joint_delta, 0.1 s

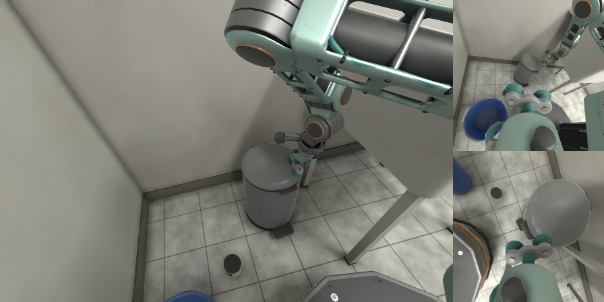R joints 109 -6 -46 134 -51 27 119, 371 -387 498, 26 -3 -96, 54 -82 18, 40. L joints 142 54 42 130 9 -22 113, 440 111 798, 13 -83 -54, -94 -28 19, 40. Torso joints 344. Camera 327 61 1008, 38 -60 -70, -89 -44 -11

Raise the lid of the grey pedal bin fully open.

R427496543486508575474500 L500500500500500499500500
